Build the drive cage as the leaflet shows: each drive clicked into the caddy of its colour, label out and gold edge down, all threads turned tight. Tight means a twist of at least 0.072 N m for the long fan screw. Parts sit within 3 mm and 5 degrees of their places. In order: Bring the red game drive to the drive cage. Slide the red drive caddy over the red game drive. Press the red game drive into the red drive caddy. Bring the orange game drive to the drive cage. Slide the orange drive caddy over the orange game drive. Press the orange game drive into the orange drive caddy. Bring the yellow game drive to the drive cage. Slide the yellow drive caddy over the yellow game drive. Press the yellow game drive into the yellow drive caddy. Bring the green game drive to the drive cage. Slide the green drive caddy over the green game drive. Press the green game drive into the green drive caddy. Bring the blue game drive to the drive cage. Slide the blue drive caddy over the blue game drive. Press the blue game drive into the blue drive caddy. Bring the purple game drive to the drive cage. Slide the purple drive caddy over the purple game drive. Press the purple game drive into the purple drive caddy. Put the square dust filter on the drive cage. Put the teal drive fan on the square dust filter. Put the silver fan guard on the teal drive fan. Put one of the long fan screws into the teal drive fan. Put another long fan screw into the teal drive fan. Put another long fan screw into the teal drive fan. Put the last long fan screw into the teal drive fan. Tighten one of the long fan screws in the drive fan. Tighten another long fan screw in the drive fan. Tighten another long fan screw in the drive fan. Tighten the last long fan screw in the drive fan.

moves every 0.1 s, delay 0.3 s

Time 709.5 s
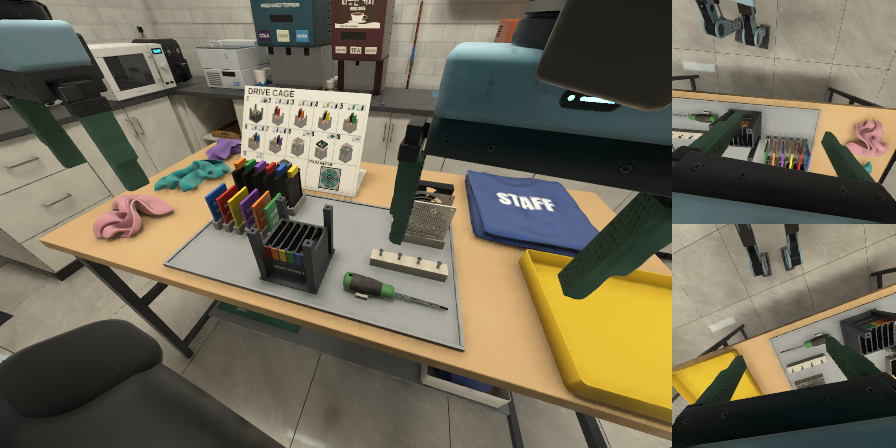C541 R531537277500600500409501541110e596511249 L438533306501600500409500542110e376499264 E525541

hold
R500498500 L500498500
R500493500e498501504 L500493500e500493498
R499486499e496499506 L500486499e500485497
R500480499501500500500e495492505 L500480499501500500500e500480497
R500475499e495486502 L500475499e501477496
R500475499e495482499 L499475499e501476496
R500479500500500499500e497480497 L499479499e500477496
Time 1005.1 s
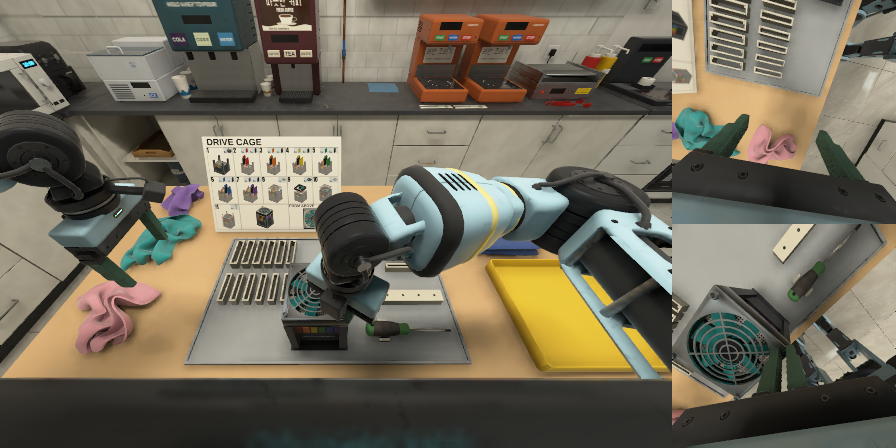C546 R508605289500600500572500430008e583555304 L416589309500600500500500400093e365530252 E500546

hold
hold
R500501500500500500512
hold
hold
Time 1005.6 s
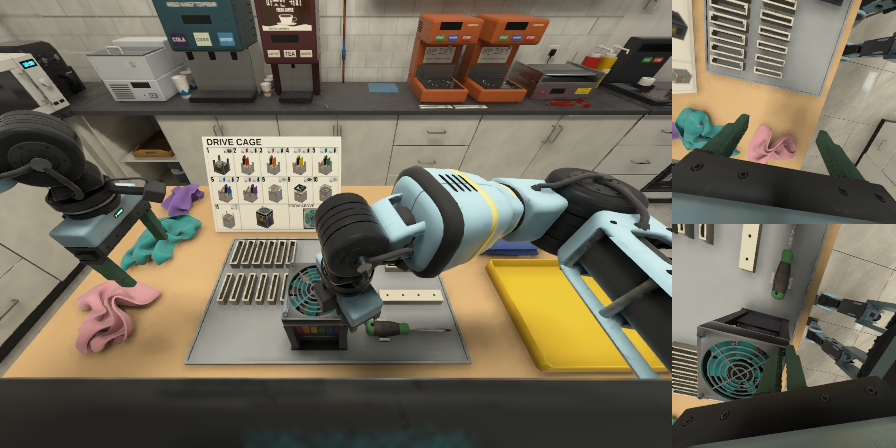C546 R507605289500600500549500413008e583555304 L416589310500600500500500400093e365530252 E500546

hold
R500499500500487500500
R499495500500464500500
R499492501500449500500
R499491501500445500500
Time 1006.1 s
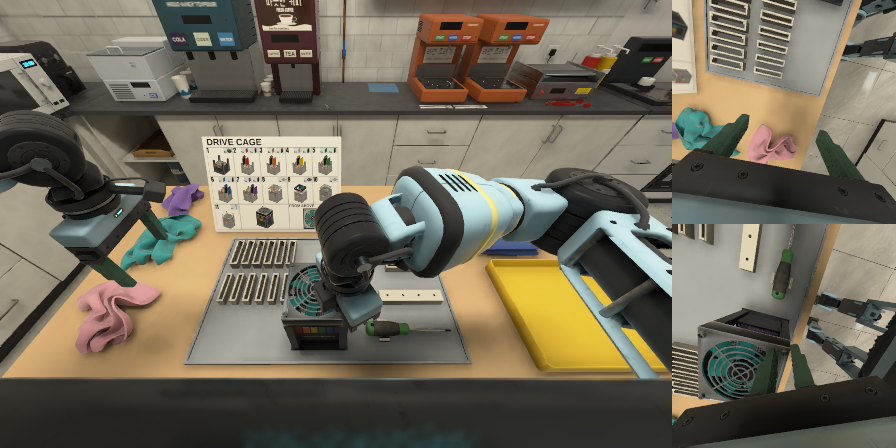C546 R507605289500600500555500416020e583555304 L416589310500600500500500400093e365530252 E500546

R496492504500445500500
R491495509500446500500
R487497512500447500500
R486497514501448500500
R485498515501448500500e487493503
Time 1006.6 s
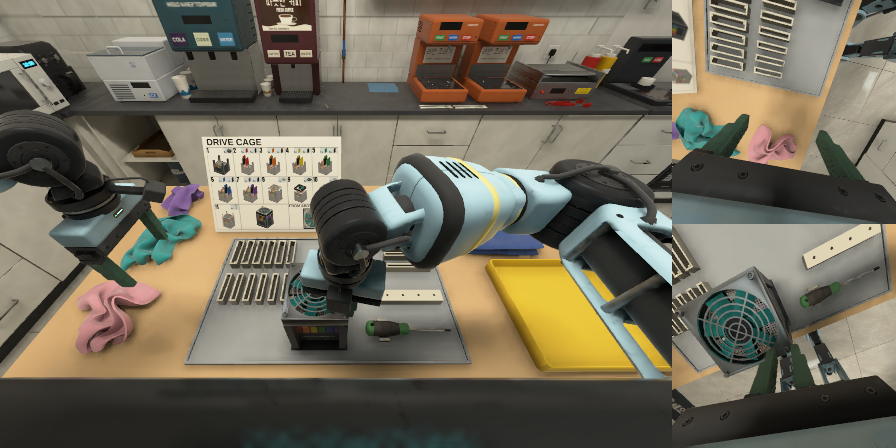C546 R505601291500600500600500502020e581552305 L416589310500600500500500400093e365530252 E500546

R485499516500448500500
R484499516500449500500
R484499516501450500500
R484500515501450500500
R485500515500449501500
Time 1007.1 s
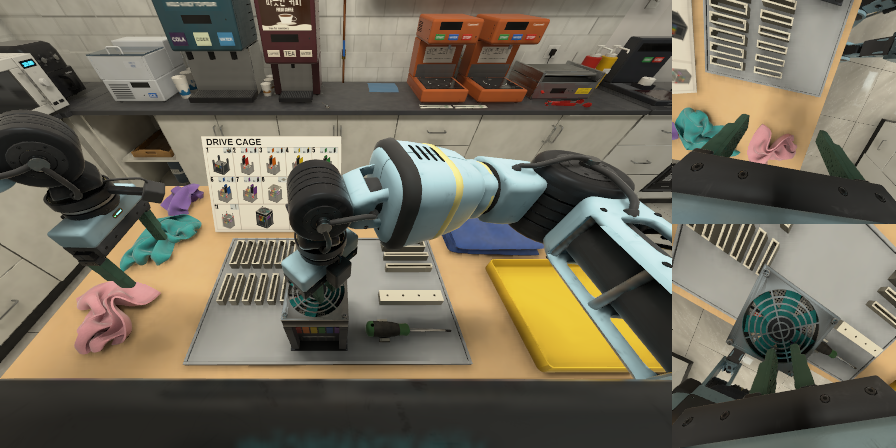C546 R497600299500600500553500585020e573549306 L416589309500600500500500400093e365530252 E500546

R486499515500449500500
R486499515500449500500
R485500514500450500500
R486500513501449500500
R488500512501448501500
